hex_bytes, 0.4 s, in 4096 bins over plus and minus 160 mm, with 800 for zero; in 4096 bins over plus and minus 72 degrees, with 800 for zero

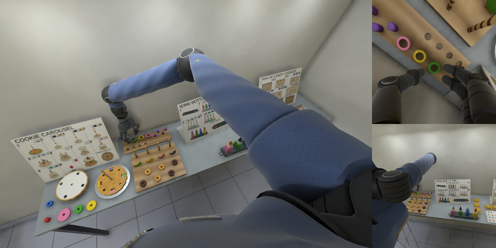R -362 817 563, 0 100 0, -52 0 -86, 40, tips 0 -32 177, 15 31 178, -15 30 178. Base. Head -15 50. Camera 885, 0 77 64, 100 -1 0

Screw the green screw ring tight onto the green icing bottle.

8267EF7FF800800800BC0800800800800800800800800800800800800800800
